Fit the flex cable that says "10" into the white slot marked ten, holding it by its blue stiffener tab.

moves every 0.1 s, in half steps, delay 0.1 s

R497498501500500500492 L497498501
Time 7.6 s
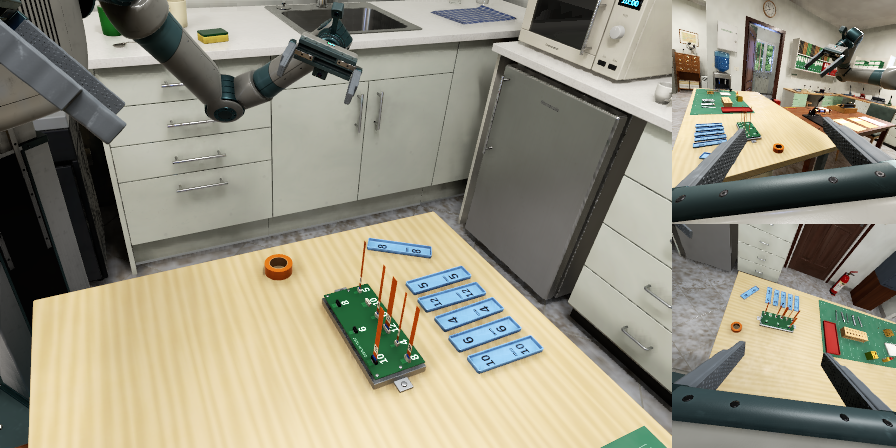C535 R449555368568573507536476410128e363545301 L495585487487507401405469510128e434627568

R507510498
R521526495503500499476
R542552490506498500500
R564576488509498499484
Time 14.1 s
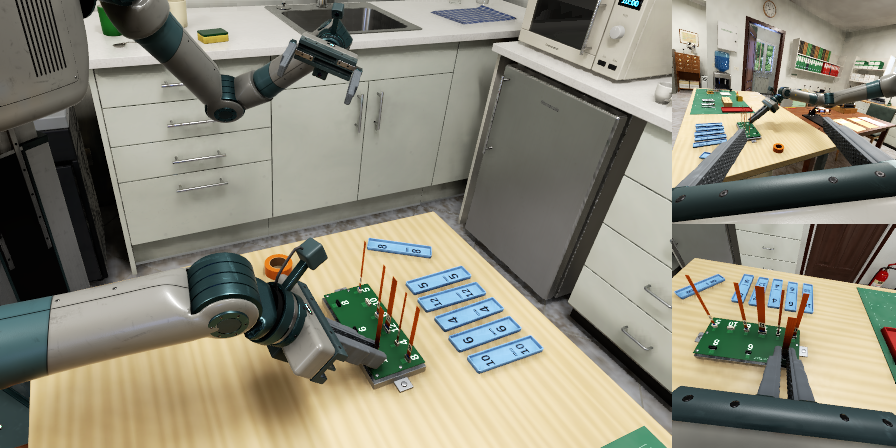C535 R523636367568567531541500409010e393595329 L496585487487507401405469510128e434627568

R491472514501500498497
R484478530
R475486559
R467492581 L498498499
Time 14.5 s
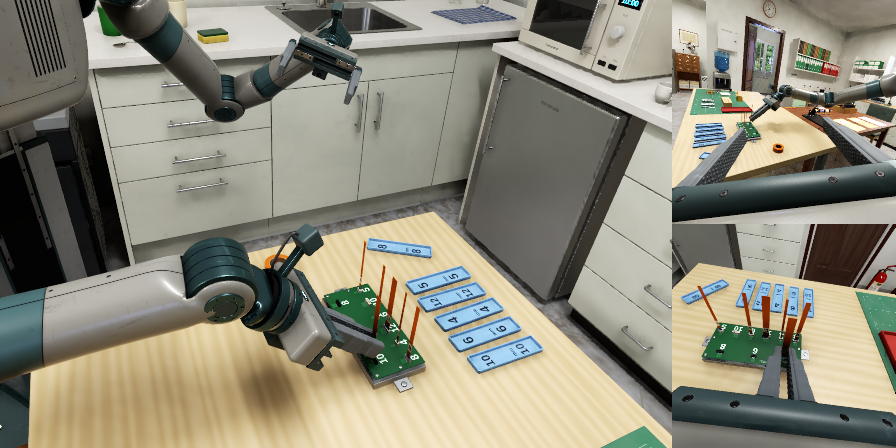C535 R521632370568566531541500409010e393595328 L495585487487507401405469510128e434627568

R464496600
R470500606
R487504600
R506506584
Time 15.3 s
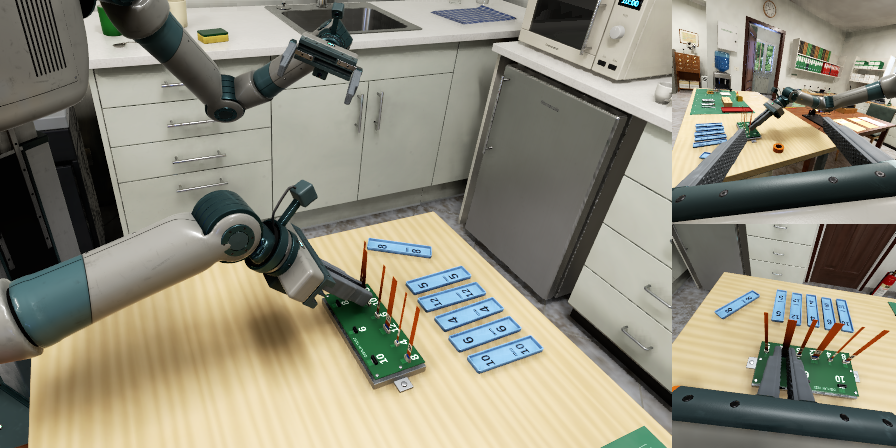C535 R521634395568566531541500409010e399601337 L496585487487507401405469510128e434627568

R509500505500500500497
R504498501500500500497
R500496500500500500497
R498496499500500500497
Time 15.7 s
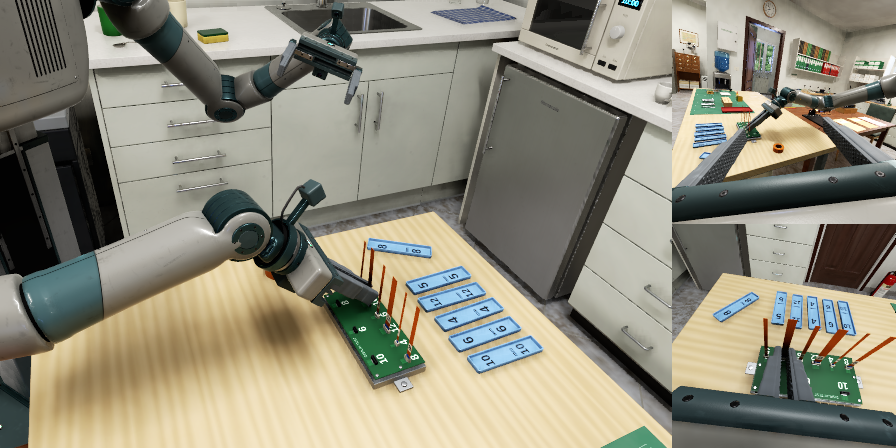C535 R522634395568567531541500409010e400600337 L495585487487507401405469510128e434627568

R498498499500500500497
R497498501500500500497
R497498501500500500497
R497498501500500500497
R498498499501500498497
R498498499501500498497
hold
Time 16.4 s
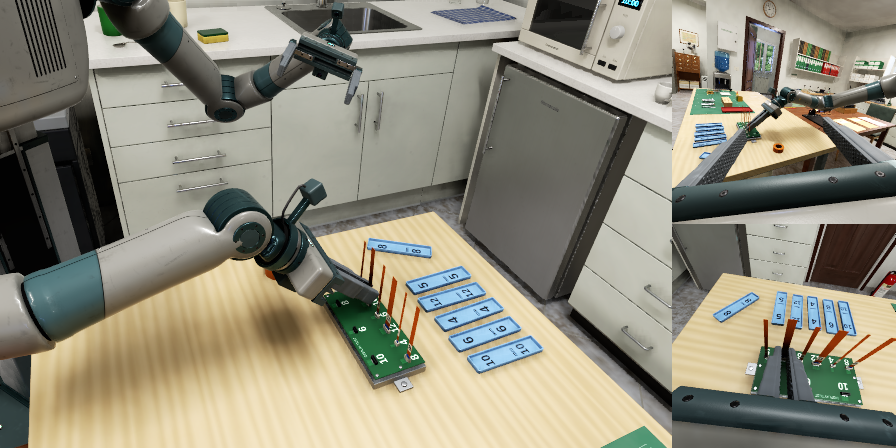C535 R522634395568567531541500409010e400600337 L495585487487507401405469510128e434627568

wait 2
R496498499500500500497
R496500499499500502497
R496502499499500502497
R496504499
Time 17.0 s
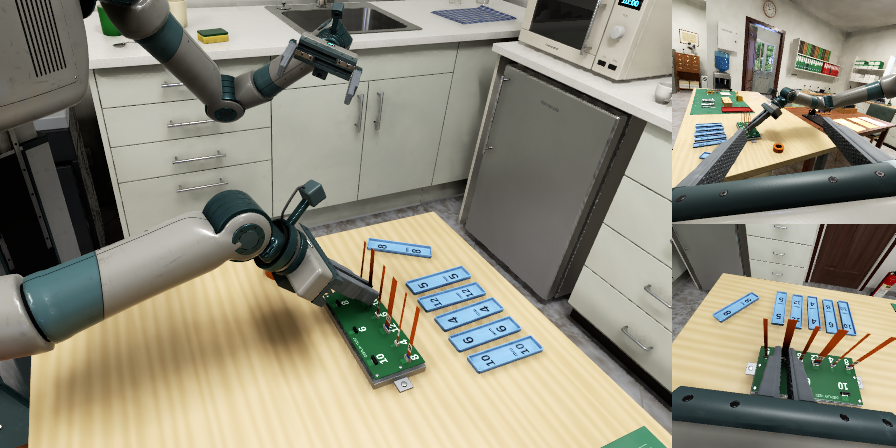C535 R522634395568567531541500409010e400600337 L495585487487507401405469510128e434627568

R498506499
R498506499500500500497
R496506499
R496506499
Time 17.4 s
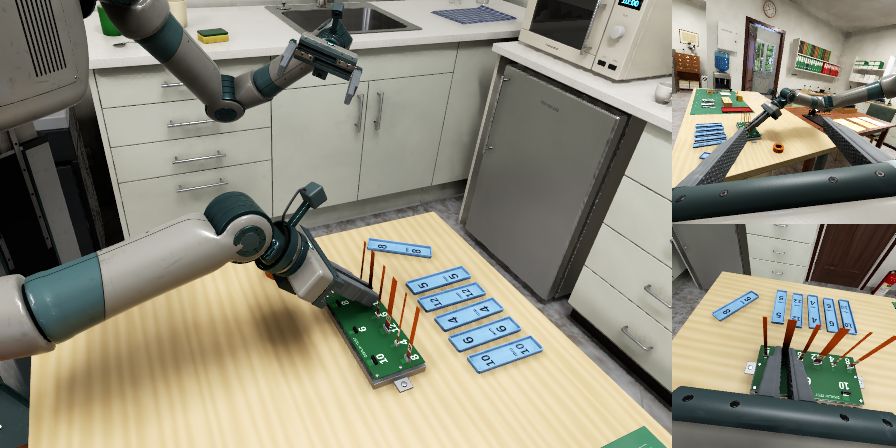C535 R522635395568567531541500409010e400600338 L495585487487507401405469510128e434627568

R496508499
R496510499
R496510499
hold
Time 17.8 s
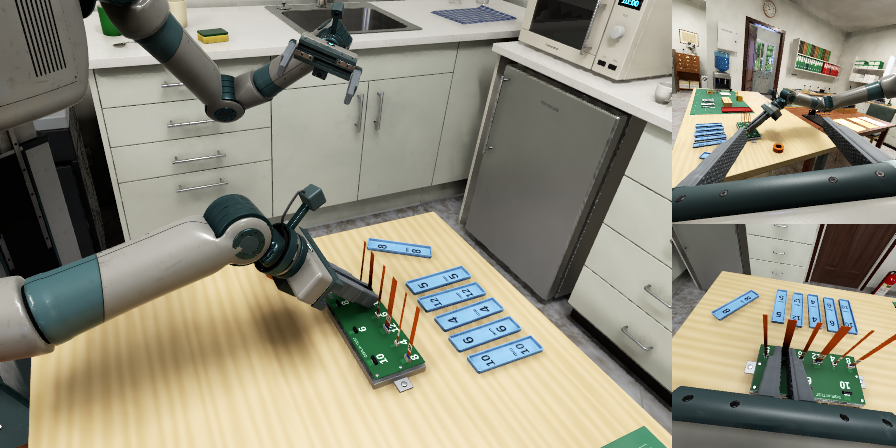C535 R522636395568566531541500409010e400601338 L495585487487507401405469510128e434627568

hold
hold
R496502499
R496498499
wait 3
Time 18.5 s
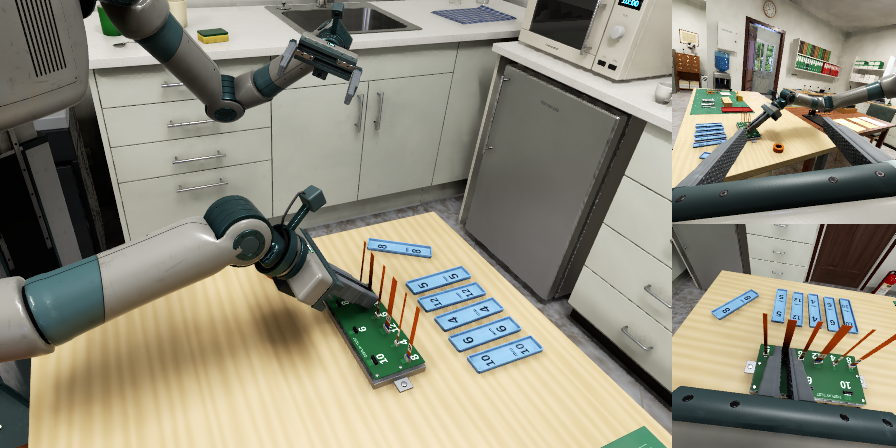C535 R522636395568567531541500409010e400601338 L496585487487507401405469510128e434627568

hold
R496498499500500500497
R496500499500500500497
R496498499500500500497
hold
R496498499500500500510
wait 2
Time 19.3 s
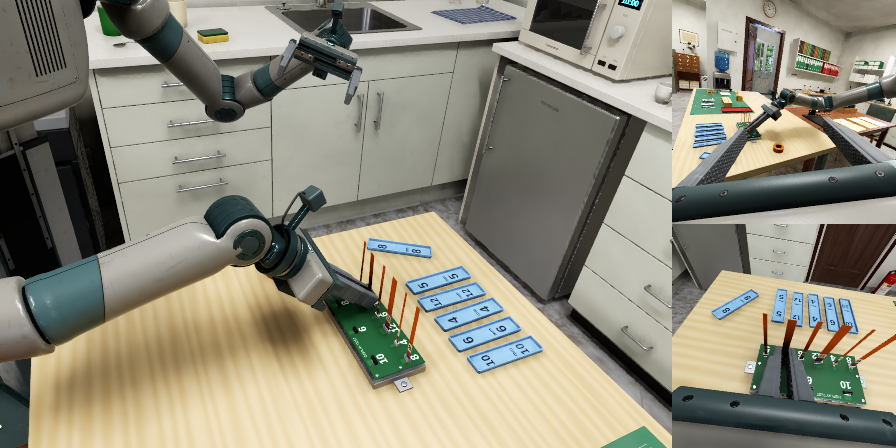C535 R522637395568567531541500409020e400601338 L496585487487507401405469510128e434627568

hold
R498494499
R493488497
R483480494
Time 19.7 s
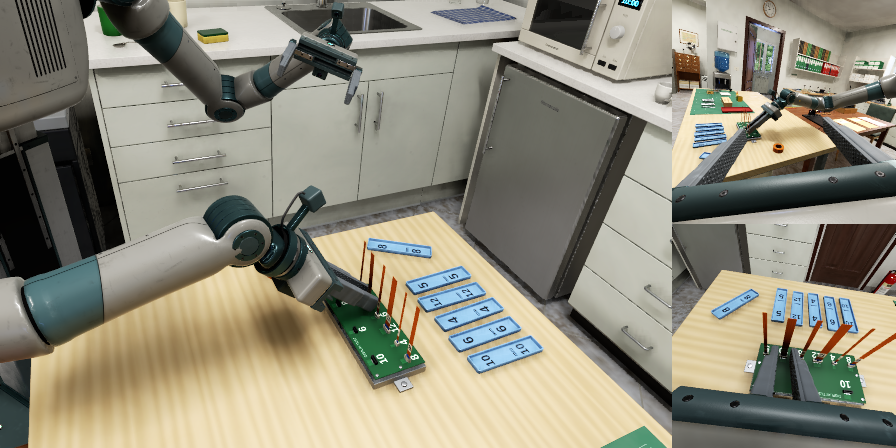C535 R522636395568567531542500409020e400601338 L496585487487507401405469510128e434627568

R467464485
R452448480
R438430472
R429420468500498500540
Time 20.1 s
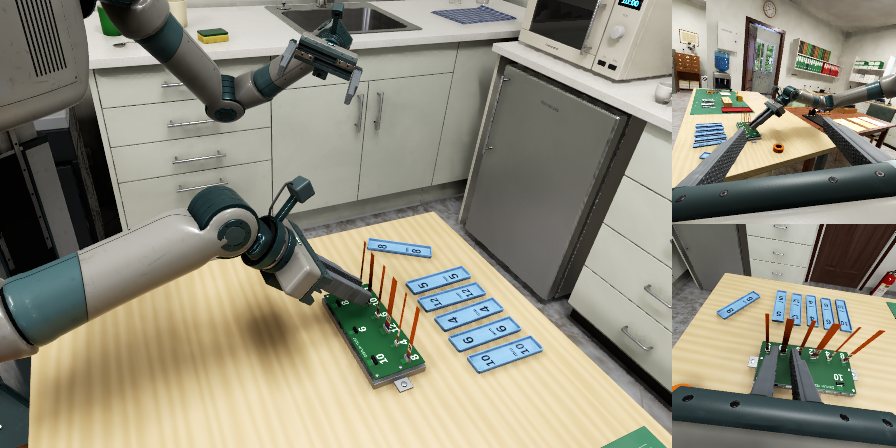C535 R516629392568567531541500409020e396599333 L495585487487507401405469510128e434627568

R425418467500498500540
R428422470500500500540
R439436475500500500540
R453450482500500500540
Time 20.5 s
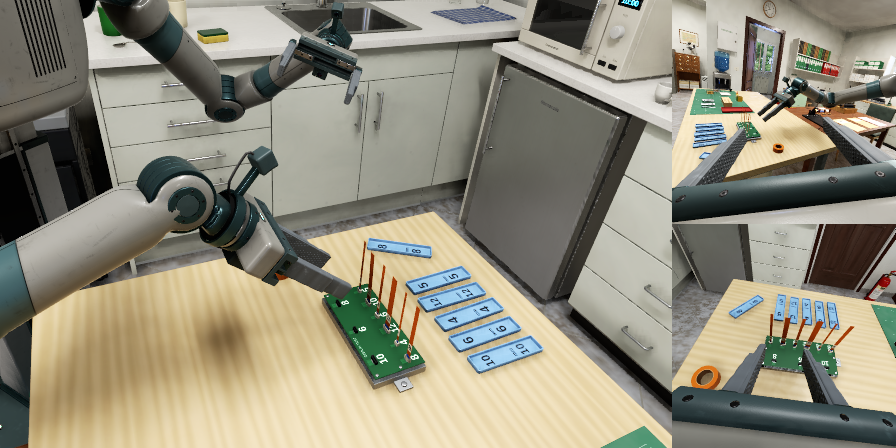C535 R505617387568566531541499409090e389594324 L495585487487507401405469510128e434627568

R470468489500498500538
R483482494
hold
hold
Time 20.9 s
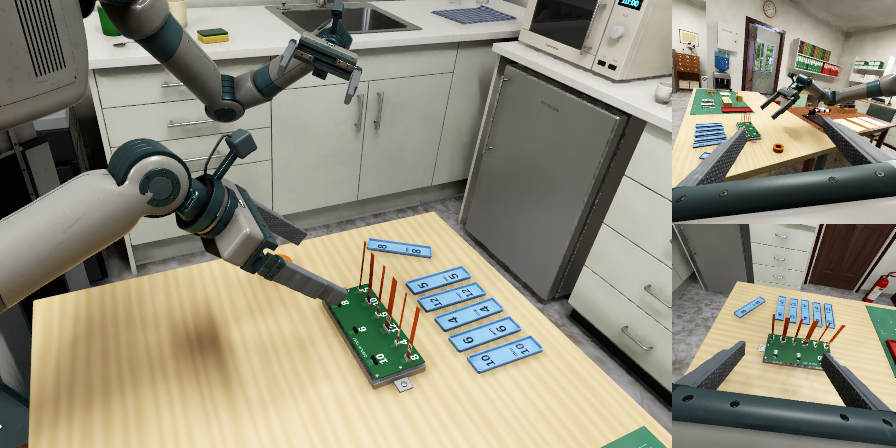C535 R502613386568566531542499409128e386592322 L495585487487507401405469510128e434627568

hold
hold
hold
hold
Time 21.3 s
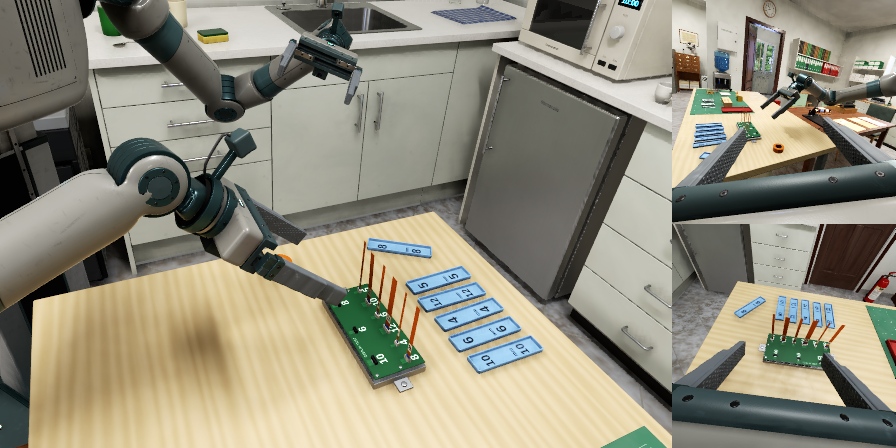C535 R502613386568567531542499409128e386592322 L495585487487507401405469510128e434627568

hold
hold
hold
hold
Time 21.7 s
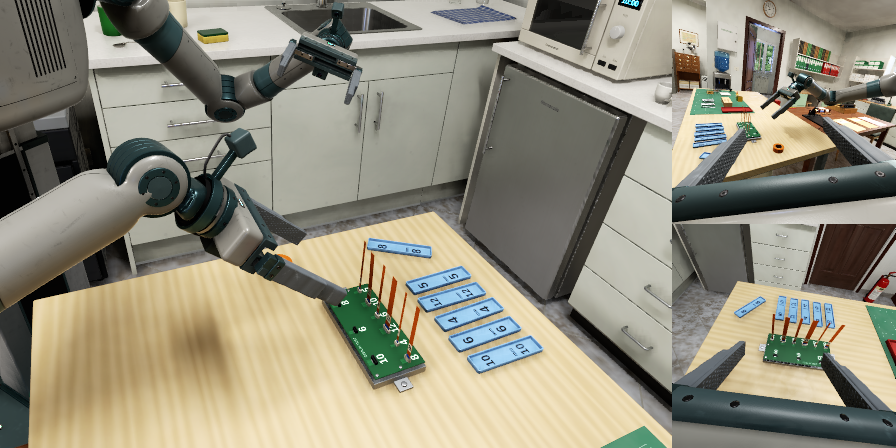C535 R502613386568567531542499409128e386592322 L495585487487507401405469510128e434627568

done
